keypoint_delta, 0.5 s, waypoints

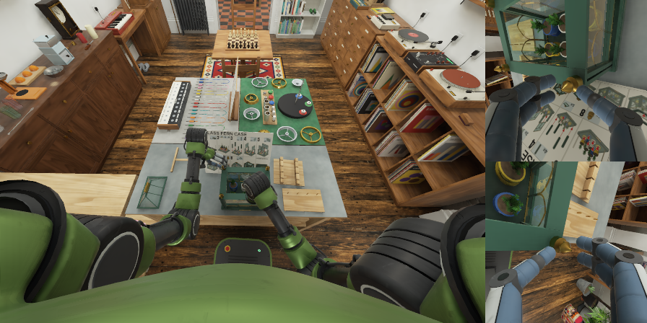R 126 754 252, 57 79 23, 73 -62 28, 26, tips 0 -22 146, 12 21 147, -12 21 146. L -111 754 422, 60 79 -11, -78 61 14, 26, tips 0 22 146, 12 -21 147, -12 -21 147. Base. Camera 986, 0 86 51, 100 0 0

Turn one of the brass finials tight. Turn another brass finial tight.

R580501448394502568325497621t500500500i500500500m500500500 L541501414444503613412497696t500499500i500500500m500500500 B500500500
